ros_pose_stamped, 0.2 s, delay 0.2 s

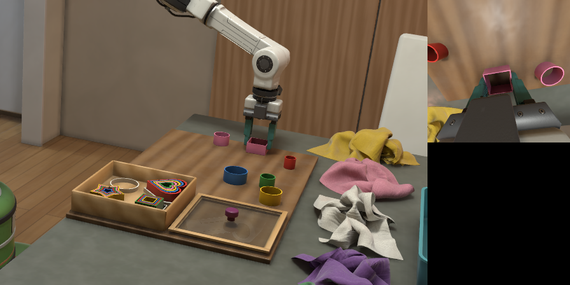R 776 280 39, 0 0 -100, -99 -16 0, 53. Base. Camera 1384 -1466 643, -37 87 -32, 90 42 11
pose: {position: {x: 0.7764, y: 0.2797, z: 0.0387}, orientation: {x: -0.762, y: 0.647, z: 0.000, w: 0.000}}
gripper: {position: 0.0527}
base: {forward: 0.0000, left: 0.0000, turn_left: 0.000}

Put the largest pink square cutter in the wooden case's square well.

pose: {position: {x: 0.7767, y: 0.2771, z: 0.0740}, orientation: {x: -0.763, y: 0.647, z: 0.000, w: 0.001}}
gripper: {position: 0.0499}
